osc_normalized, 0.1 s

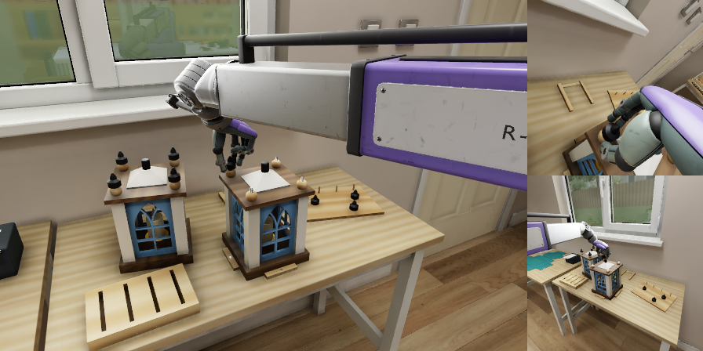R 770 185 228, 5 4 -100, 54 -84 0, 31, tips 15 24 122, 24 70 123, 6 70 123, -8 30 72, -18 30 64. Base. Camera 84 392 550, 82 -35 -44, -39 -92 1

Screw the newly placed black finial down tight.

[0.002, 0.004, -0.001, -0.018, 0.011, 0.334, 0.35, 0.000, 0.000, 0.000, 0.000, 0.000, 0.000, 0.000, 0.000, 0.000, 0.000, 0.000, 0.000, 0.000, 0.000, 0.000, 0.000, 0.000, 0.000]
